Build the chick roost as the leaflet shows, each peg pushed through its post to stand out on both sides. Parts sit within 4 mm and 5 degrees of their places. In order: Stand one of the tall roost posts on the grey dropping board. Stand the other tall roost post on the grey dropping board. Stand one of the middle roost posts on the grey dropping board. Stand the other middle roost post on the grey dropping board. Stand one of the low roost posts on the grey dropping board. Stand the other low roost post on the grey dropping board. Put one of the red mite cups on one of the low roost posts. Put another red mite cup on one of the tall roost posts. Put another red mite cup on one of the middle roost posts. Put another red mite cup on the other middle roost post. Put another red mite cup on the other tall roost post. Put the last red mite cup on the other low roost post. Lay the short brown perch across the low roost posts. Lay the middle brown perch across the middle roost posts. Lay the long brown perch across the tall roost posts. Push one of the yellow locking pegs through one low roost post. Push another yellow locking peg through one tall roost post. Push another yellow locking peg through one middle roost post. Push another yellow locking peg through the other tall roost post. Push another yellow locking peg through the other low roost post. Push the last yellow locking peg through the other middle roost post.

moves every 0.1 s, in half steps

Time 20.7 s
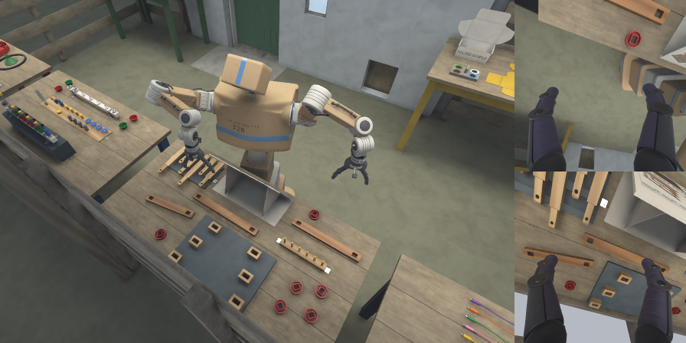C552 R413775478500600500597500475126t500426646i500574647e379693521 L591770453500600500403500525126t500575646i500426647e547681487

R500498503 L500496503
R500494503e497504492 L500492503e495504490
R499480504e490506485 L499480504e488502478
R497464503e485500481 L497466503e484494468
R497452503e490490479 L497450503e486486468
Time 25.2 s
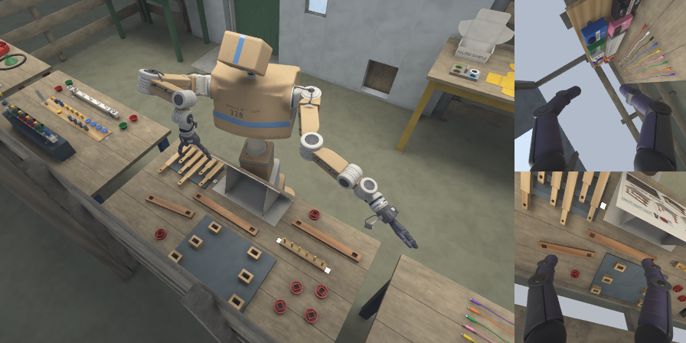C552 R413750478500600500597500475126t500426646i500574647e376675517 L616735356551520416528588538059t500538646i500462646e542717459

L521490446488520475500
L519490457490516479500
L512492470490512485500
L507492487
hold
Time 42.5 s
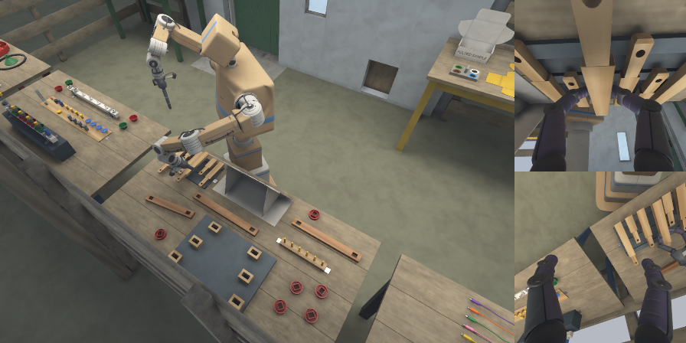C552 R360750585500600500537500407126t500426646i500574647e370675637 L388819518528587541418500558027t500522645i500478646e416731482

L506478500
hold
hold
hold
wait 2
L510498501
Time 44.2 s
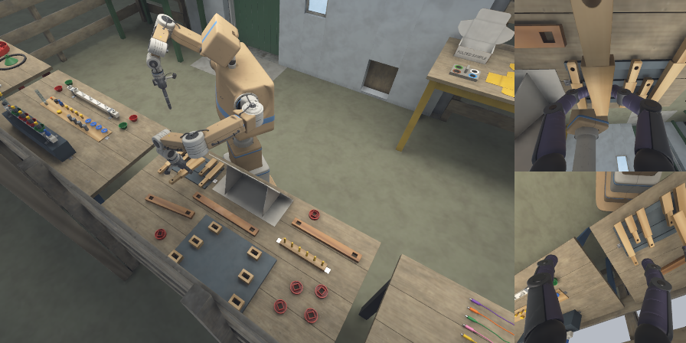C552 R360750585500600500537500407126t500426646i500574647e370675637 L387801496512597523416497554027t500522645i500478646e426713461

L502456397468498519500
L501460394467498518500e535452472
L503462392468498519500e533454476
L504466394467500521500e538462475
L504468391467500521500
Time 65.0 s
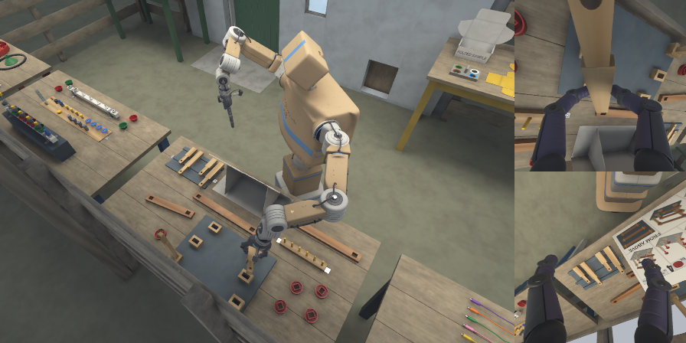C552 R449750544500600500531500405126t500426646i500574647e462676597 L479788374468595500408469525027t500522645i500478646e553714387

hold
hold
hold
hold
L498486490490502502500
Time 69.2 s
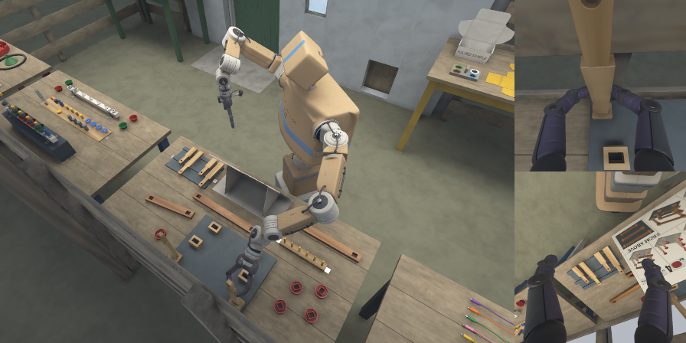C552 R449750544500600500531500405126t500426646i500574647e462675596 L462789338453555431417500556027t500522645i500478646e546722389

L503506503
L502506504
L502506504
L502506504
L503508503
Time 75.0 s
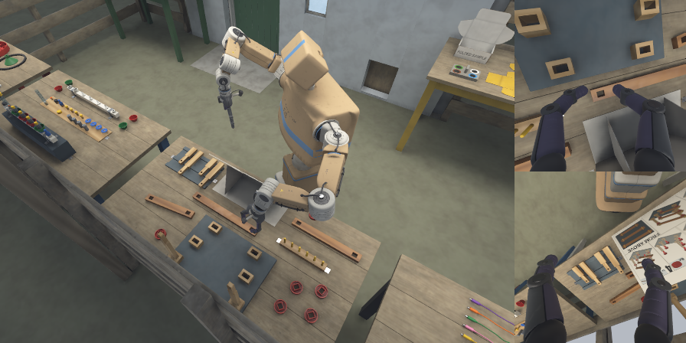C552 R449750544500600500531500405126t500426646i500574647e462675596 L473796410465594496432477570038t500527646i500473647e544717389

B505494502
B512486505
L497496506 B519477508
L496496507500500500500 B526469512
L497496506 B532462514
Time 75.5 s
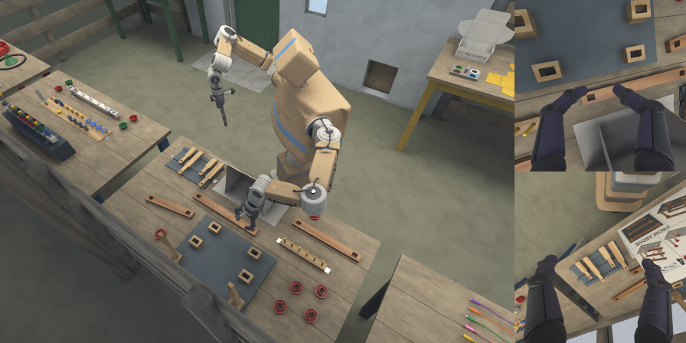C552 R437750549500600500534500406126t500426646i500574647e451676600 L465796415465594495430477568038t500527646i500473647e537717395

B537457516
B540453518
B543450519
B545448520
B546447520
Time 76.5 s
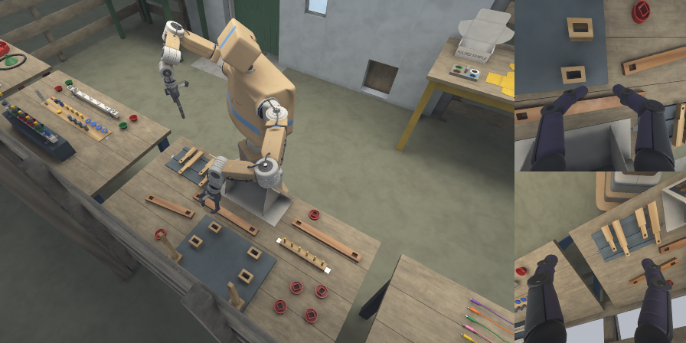C552 R378750565500600500546500411126t500426646i500574647e385675617 L423796436466594491422477558038t500527646i500473647e498717425

B524470511
B518478508
B512486505
hold
hold
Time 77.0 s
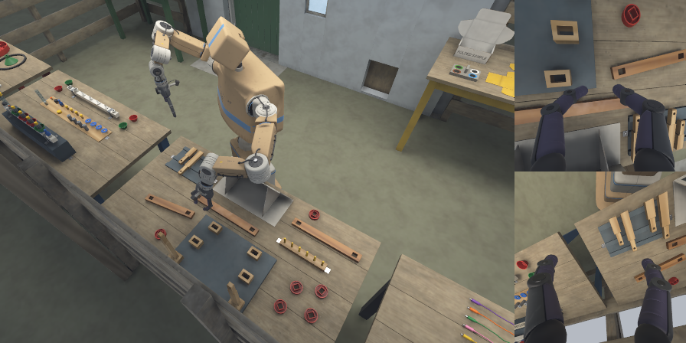C552 R368751567500600500548500412126t500426646i500574647e372675620 L415796439466594490421477557038t500527646i500473647e490717430

hold
hold
hold
hold
hold
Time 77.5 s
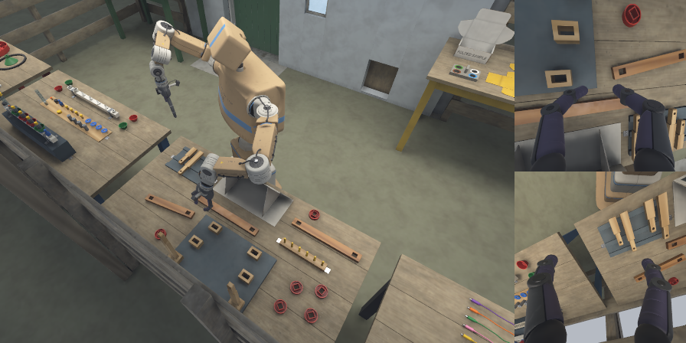C552 R368751566500600500548500412126t500426646i500574647e372675620 L416796439466594490421477557038t500527646i500473647e489717430

hold
L502498507
L501502525506500494500
L499508551510502487500
L495514575516504480500
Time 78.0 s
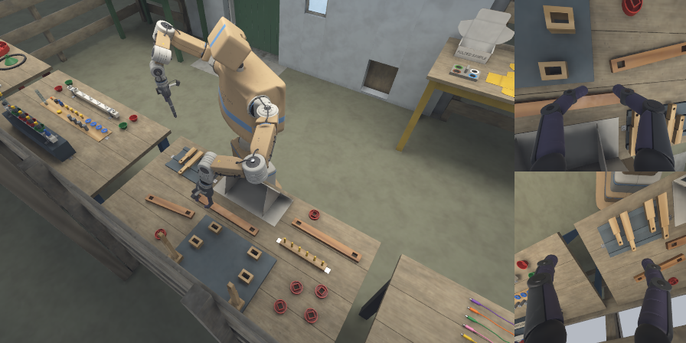C552 R369750566500600500548500412126t500426646i500574647e372675620 L416798445471596495420479556038t500527646i500473647e486717431

L495520592521504475500
L496522601522504474500
L497522602522502474500e416502531
L497522602522502474500e413498536
L497522599522504474500e420500540
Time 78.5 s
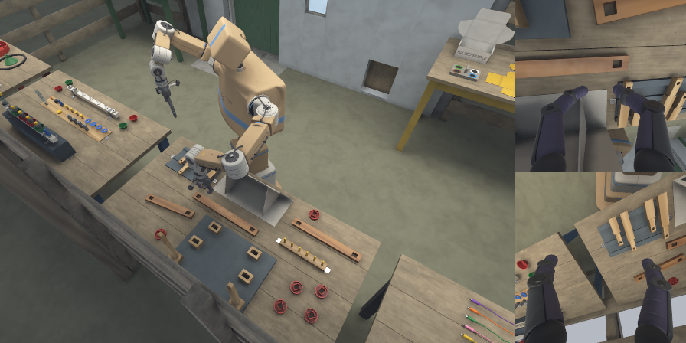C552 R368750566500600500548500412126t500426646i500574647e372675620 L415804471494599514418487555038t500527646i500473647e466718438

L496522598522504474500e422502547
L496522598522504474500
L496522598522504474500
L498526598522504474500
L498520589521502478500
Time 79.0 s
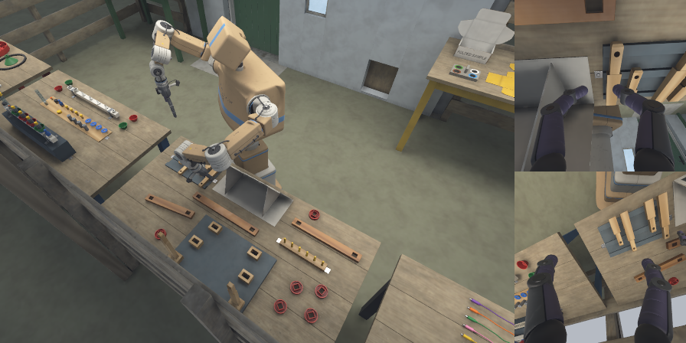C552 R368750567500600500548500412126t500426646i500574647e372675620 L415811496518593532418496557038t500527646i500473647e448722451

L499518582518502481500
L500516566515502484500
L500512550511502488500
L501504525506500494500
L503500508
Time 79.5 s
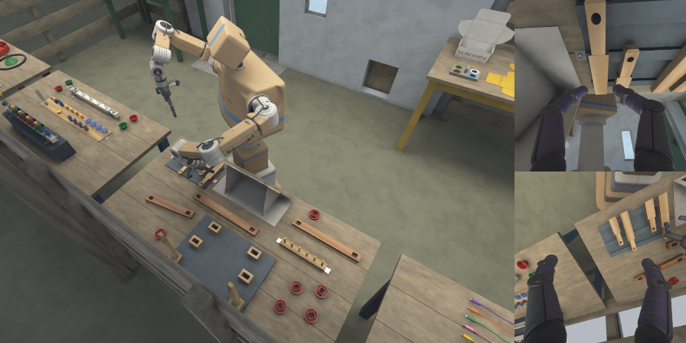C552 R368750567500600500548500412126t500426646i500574647e372675620 L414814509529587540418500558038t500527646i500473647e440728463

hold
hold
hold
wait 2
L504498498
hold
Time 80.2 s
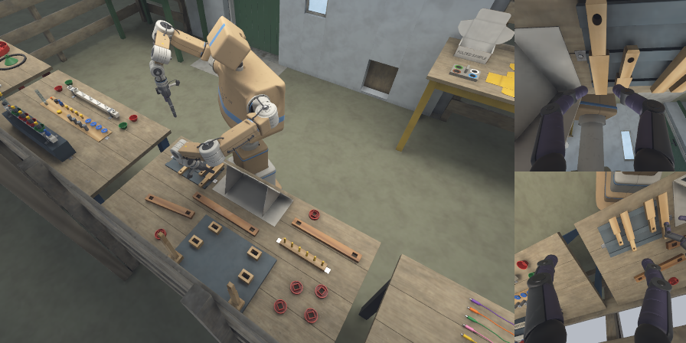C552 R368750567500600500548500412126t500426646i500574647e372675620 L415814509528587540418500557038t500527646i500473647e440728463

hold
hold
L504518501501500499500
L503540503
L503548503
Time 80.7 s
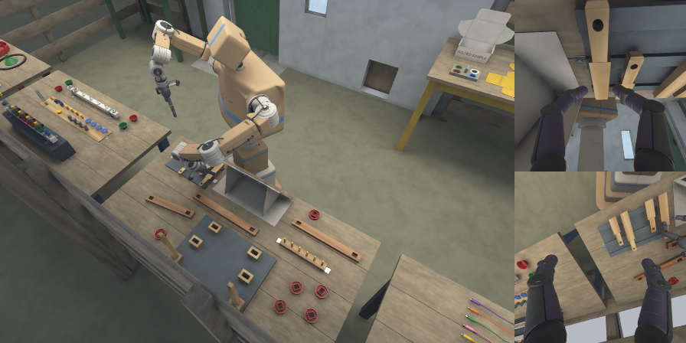C552 R368750567500600500548500412126t500426646i500574647e372675620 L415820509529586541418500557038t500527646i500473647e439731464

L501544501
L503536500
L503524500
L506514500
L503506500
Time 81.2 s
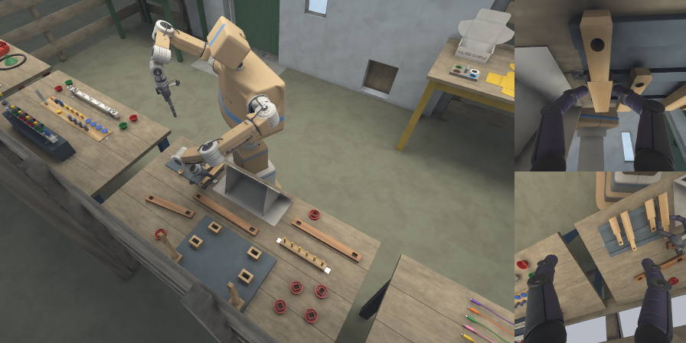C552 R368750567500600500548500412126t500426646i500574647e372675620 L415828509529586541418500558038t500527646i500473647e439736468

L503502500
hold
hold
Lt500495500i500506500
hold
Lt500495500
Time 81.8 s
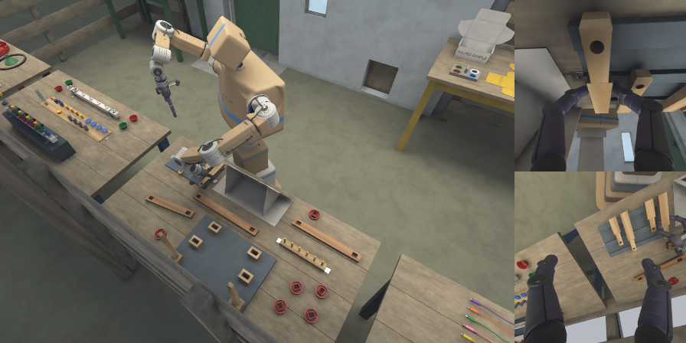C552 R368750567500600500548500412126t500426646i500574647e372675620 L415828509529586541418500557032t500524646i500476647e439736468

Lt500495498i500509497
Lt500481493i500528488
Lt500470485i500543475
L504496501t500467483i500547471
L504490501t500467483
L503482500
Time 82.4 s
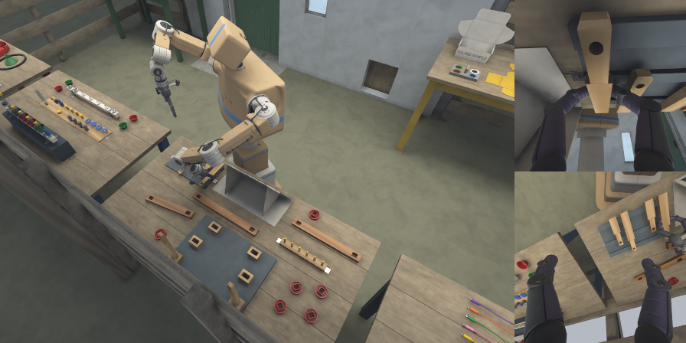C552 R368750567500600500548500412126t500426646i500574647e372675620 L415828509529586541418500558027t500522645i500478646e439736468

L503474500
L503466500
L504458501
L504456501
L503470500
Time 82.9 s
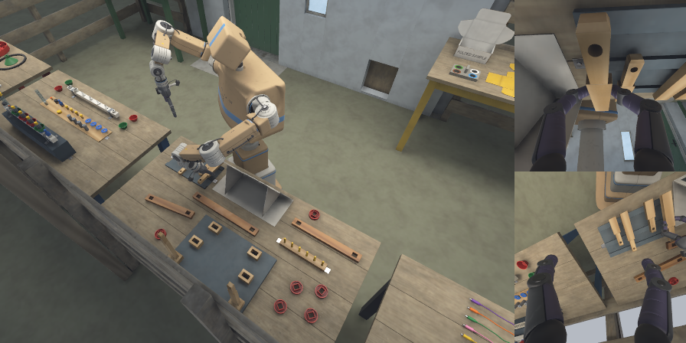C552 R368750567500600500548500412126t500426646i500574647e372675620 L415819509529587541418500557027t500522645i500478646e440731464

hold
hold
hold
hold
L498484482494502506500
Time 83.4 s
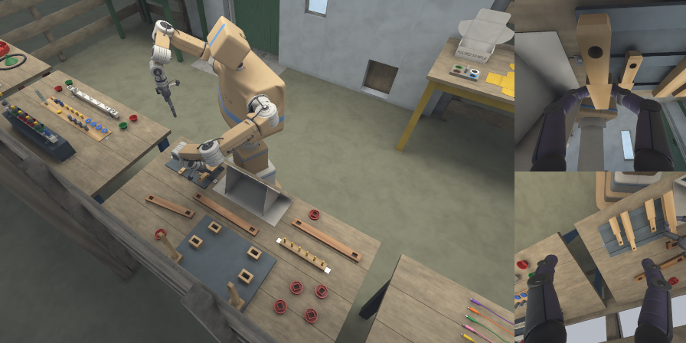C552 R368750567500600500548500412126t500426646i500574647e372675620 L415818508529587541418500558027t500522645i500478646e440730464

L492468459485502513500
L484452438475502518500
L480442426469502521500e513426471
L477436420469502521500
L477436420468502522500
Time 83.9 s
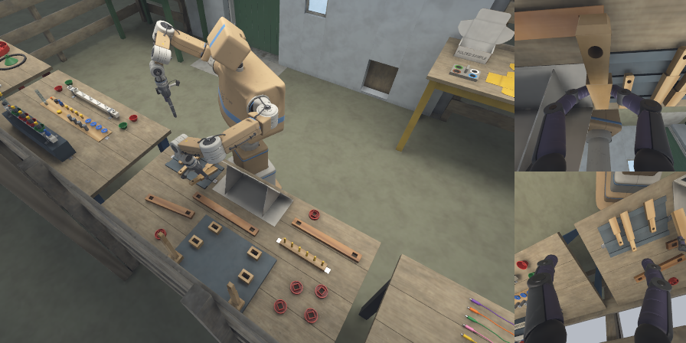C552 R368751567500600500548500412126t500426646i500574647e372675620 L408805490513597519419500559027t500522645i500478646e443716456

L475436419469502523500e519432483
L478442419469502523500e519430488
L482444417468502522500
L485448417467500524500
L489454415467500524500
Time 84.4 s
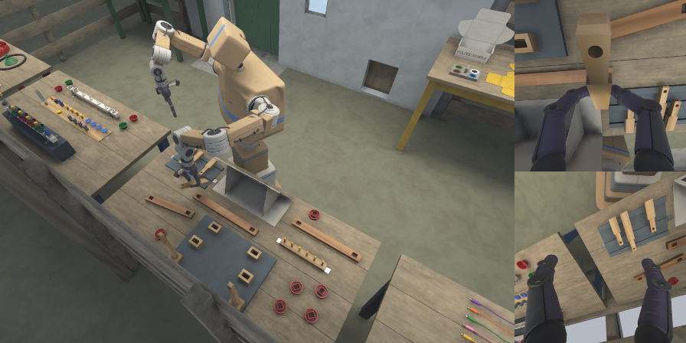C552 R368750567500600500548500412126t500426646i500574647e372675620 L402792468492599491420499560027t500522645i500478646e450701451

L493458414468500522500
L498464412468500522500
L502470411467500524500
L508478411467500524500
L513484408467498524500
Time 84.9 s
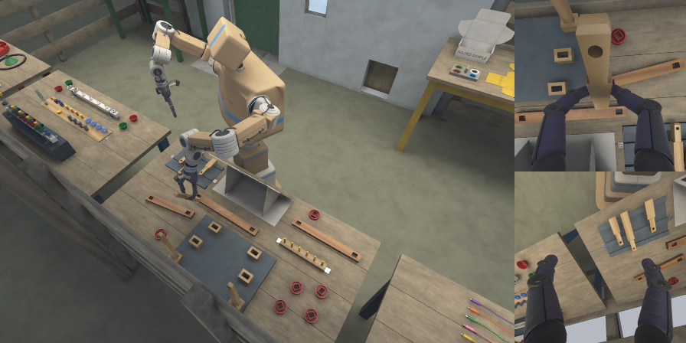C552 R368750567500600500548500412126t500426646i500574647e372675620 L401784444472589464420499560027t500522645i500478646e459696445

L519490408468498522500
L522496405468496522500
L526502403467496521500
L529508403465496522500e557554463
L533512402465498522500e572566458
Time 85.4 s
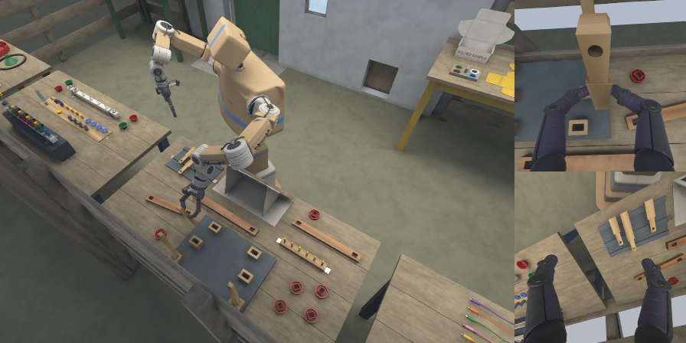C552 R368750567500600500548500412126t500426646i500574647e372675620 L406784418458569441418500558027t500522645i500478646e471702437

L534518409468498519500e581570464
L525528441479498513500e555554477
L514534477e522538491
L501528501e499520499
L499518507500500500500e492512503
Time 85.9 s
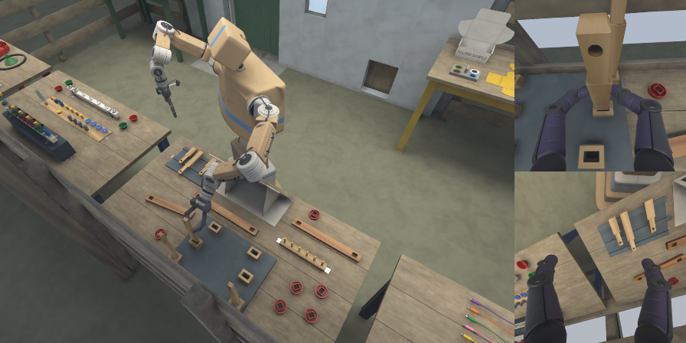C552 R369750566500600500548500412126t500426646i500574647e372676620 L410792407454558432417501556027t500522645i500478646e482714432

hold
hold
hold
hold
L500496503
hold
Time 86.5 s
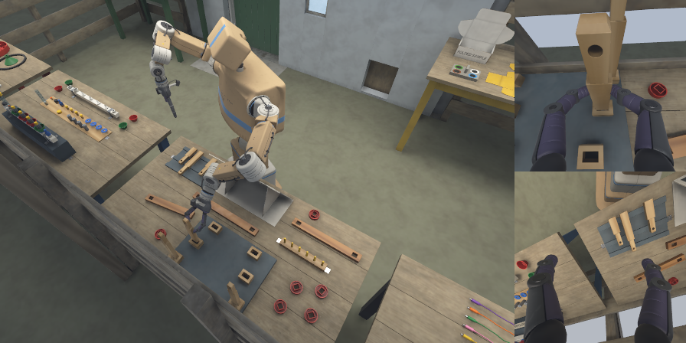C552 R369750566500600500548500412126t500426646i500574647e372675620 L410792407455558432417501556027t500522645i500478646e482715432

L500498503
L500502503499500501500
L499506504496500502500
L499508504496498502500e489516503
L500508503497498503500e497518503
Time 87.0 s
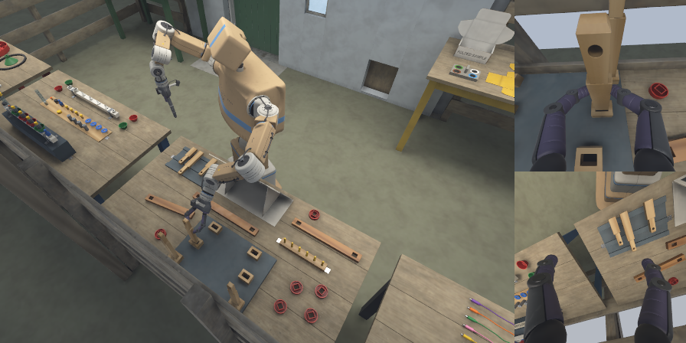C552 R369750566500600500548500412126t500426646i500574647e372675620 L409794407455556431417501556027t500522645i500478646e481716432

L503508503e503516503
L503508503e500510500
L502508504e496508502
L500506503e494506500
L500506503
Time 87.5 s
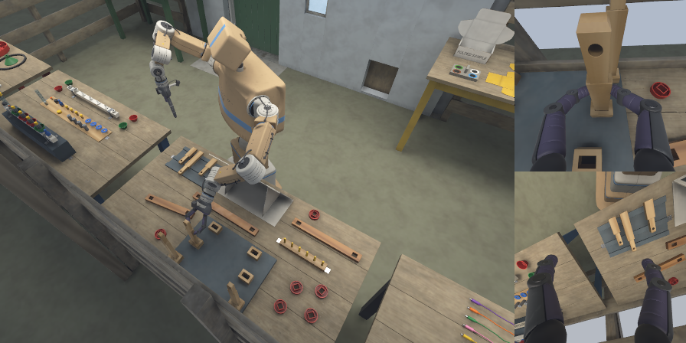C552 R369750566500600500548500412126t500426646i500574647e372675620 L409797407454556431417501556027t500522645i500478646e481719432

L502508504
L502508504
L500506503
L501506501
L500508503
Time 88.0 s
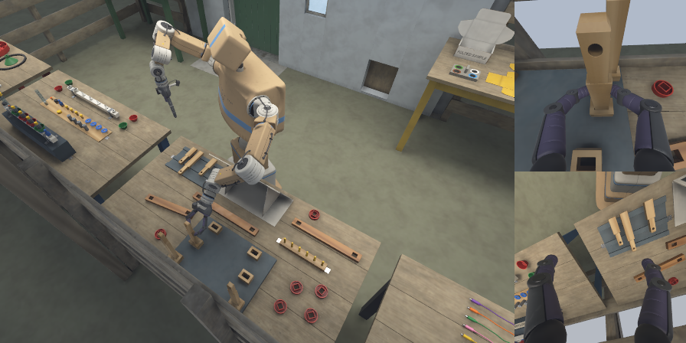C552 R369750566500600500548500412126t500426646i500574647e372675620 L409800407454556431417501555027t500522645i500478646e480720432

L502508504
L502506504e503516503
L503506503e503514503
L501508501e501514501
L500508503
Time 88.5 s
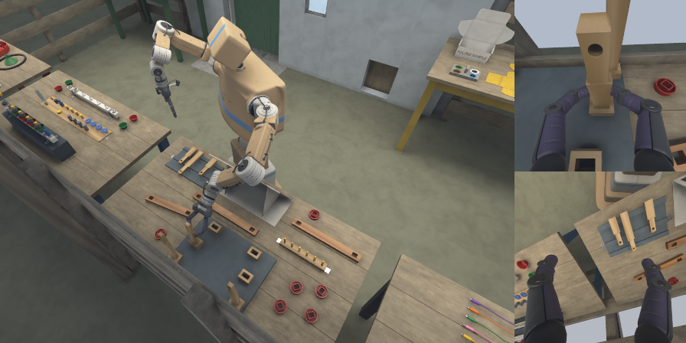C552 R369750566500600500548500412126t500426646i500574647e372675620 L409803407454556431417501555027t500522645i500478646e481723432

hold
L502500504
hold
hold
L501496501
hold
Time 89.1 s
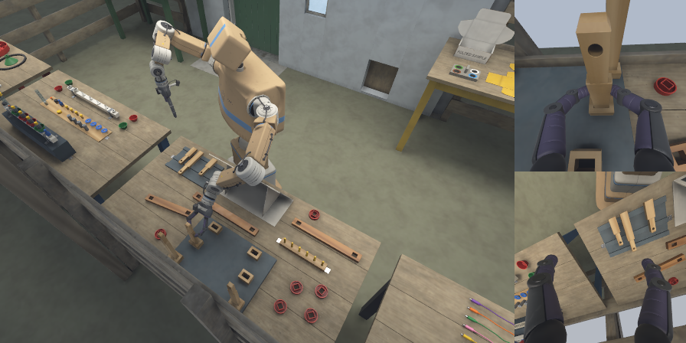C552 R369750566500600500548500412126t500426646i500574647e372675620 L409803407454556431417501556027t500522645i500478646e481723432

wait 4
L500498503t500483493i500527489
Lt500499500i500501500
Lt500502500i500498500
Lt500504500i500496500
Lt500507500i500493500
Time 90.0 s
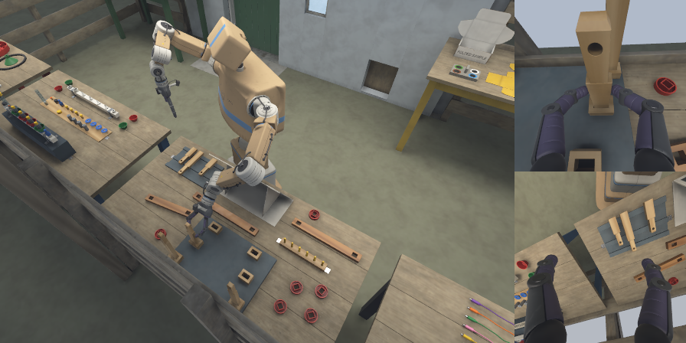C552 R369750566500600500548500412126t500426646i500574647e372675620 L409803407454556431417501556034t500525645i500474646e481723432

Lt500508500i500493500
Lt500505501i500495500
Li500498500
L506488508
L510478518
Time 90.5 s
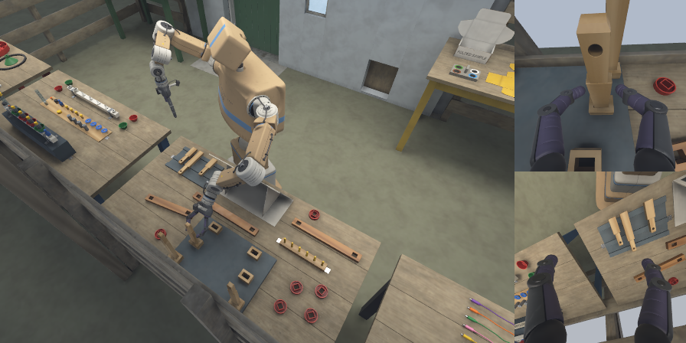C552 R369750566500600500548500412126t500426646i500574647e372675620 L410803408454556431417501556046t500532646i500469646e481723432

L518468531
L522462540501500499500
L517468552510502498500t500496499i500505499
L506488564523504497500t500485496i500521494
L498504569534506493500t500494499i500508499
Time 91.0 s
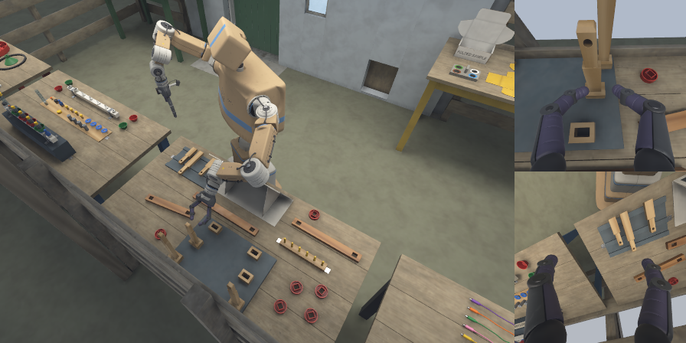C552 R369750566500600500548500412126t500426646i500574647e372675620 L413797421453563438418496558026t500523644i500480644e485724432

L493510574538506492500t500484495i500523492
L495508575538504492500t500506502i500491503
L494508577538502489500
L494510577538502489500
L492510575536502488500
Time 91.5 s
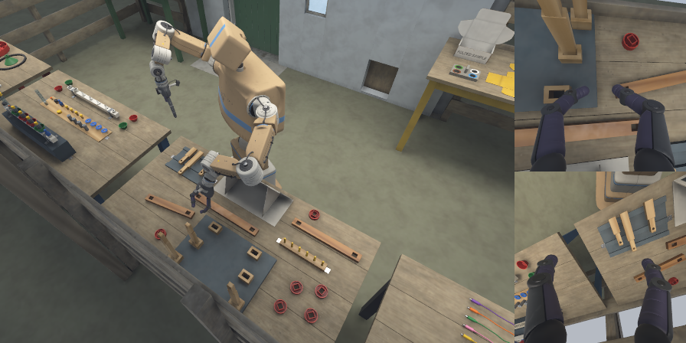C552 R369750566500600500548500412126t500426646i500574647e372675620 L411801440458584465419483556036t500527646i500474646e480723433

L491510577538500486500
L492510575536500485500
L492510578536498485500
L494510577535498484500
L492512575535498481500
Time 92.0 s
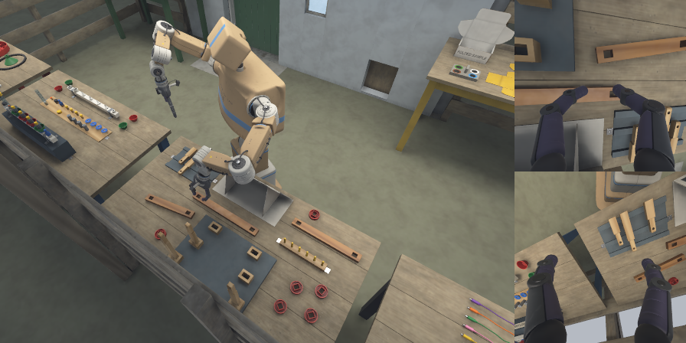C552 R369750566500600500548500412126t500426646i500574647e372675620 L409805460471595493416478549038t500527646i500473646e472724435

L491512577533496479500e452502521
L492512575532496481500
L492512575532496478500
L492512578533496476500
L492512578531494477500
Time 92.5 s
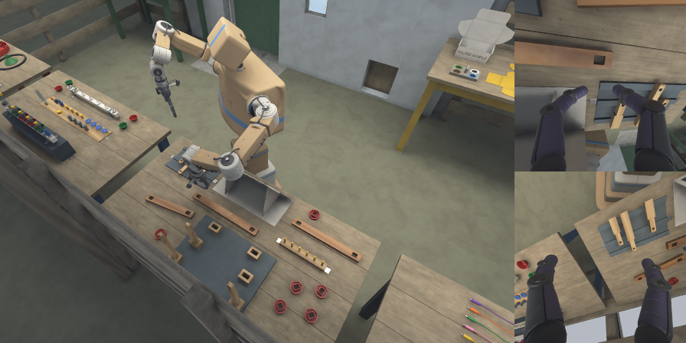C552 R368750567500600500548500412126t500426646i500574647e372675620 L408809480490598520410483540038t500527646i500473646e461726442

L494514577529494475500e446508540
L492514575529494475500e445506544
L491512571526496475500
L492512567523496475500
L496510557519496480500
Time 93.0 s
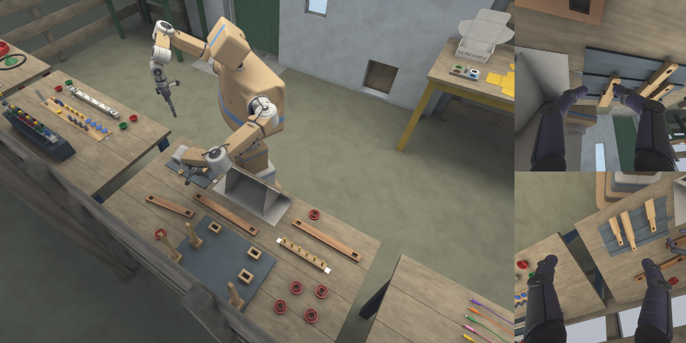C552 R368750567500600500548500412126t500426646i500574647e372675620 L406813499511590542406496534038t500527646i500473646e448729453

L498508545515496484500
L499504530510498490500
hold
hold
hold
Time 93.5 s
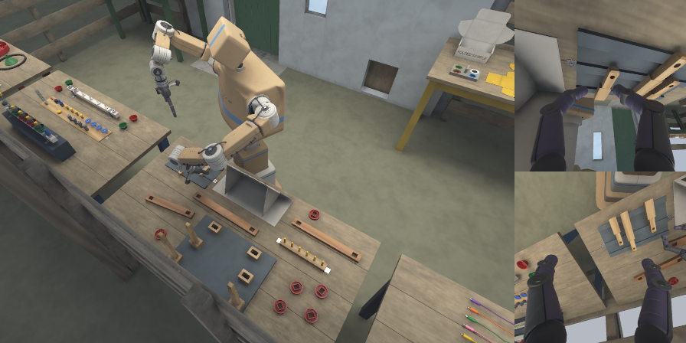C552 R368750567500600500548500412126t500426646i500574647e372675620 L405814504516587547405500532038t500527646i500473646e443731459

B501499495
B502496483
B504492465
B506488448
B507486438
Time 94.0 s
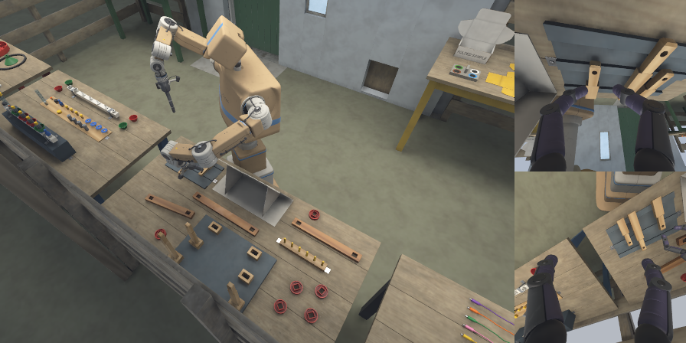C552 R366750580500600500538500407126t500426646i500574647e374675630 L395814513521587545410499543038t500527646i500473646e431731464

B507485433
B507486437
B506488447
B504491462
B502496482
